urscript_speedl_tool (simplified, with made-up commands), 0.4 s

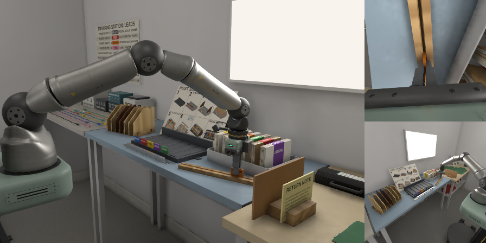R 191 402 1041, 0 100 0, 56 0 83, 3. Base. Camera 1238, 0 21 98, 100 0 0

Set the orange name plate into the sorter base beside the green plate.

speedl(in_tool([0.040, 0.007, -0.123, 0.00, 0.01, 0.02]), a=5)
rq_move(255)
set_base([0.000, 0.000, 0.000])
